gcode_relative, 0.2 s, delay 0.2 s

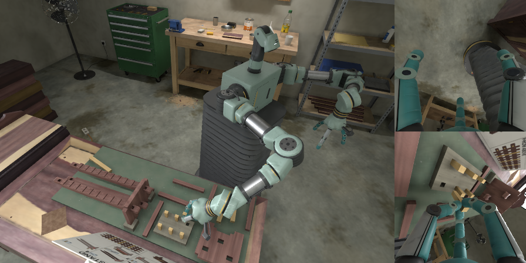R 214 -619 121, -56 -26 -79, -71 -34 62, 4, tips 0 -6 145, 12 5 147, -11 5 147. L 436 121 229, 0 0 -100, 0 -100 0, 142, tips 0 82 147, 71 -41 147, -71 -41 147. Base. Camera 535 -906 969, -52 53 -67, 70 72 3

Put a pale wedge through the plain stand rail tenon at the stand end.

T1 G91 G1 X-46.1 Y-24.3 Z6.7 A0.0 B0.0 C0.0 S0.0
T2 G91 G1 X0.1 Y0.3 Z-0.1
